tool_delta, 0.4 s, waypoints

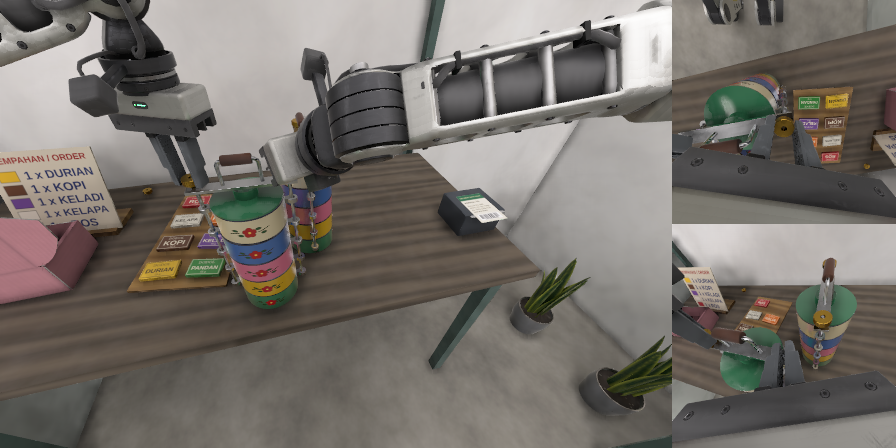R -75 198 351, -48 58 66, 81 0 59, 5. L -215 199 323, -1 100 0, -98 -1 21, 25. Base. Head 0 42. Camera 502, 0 67 74, 100 0 0

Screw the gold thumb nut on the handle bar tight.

R500501500500500500495 L500500500500500544492 B500500500 E499500
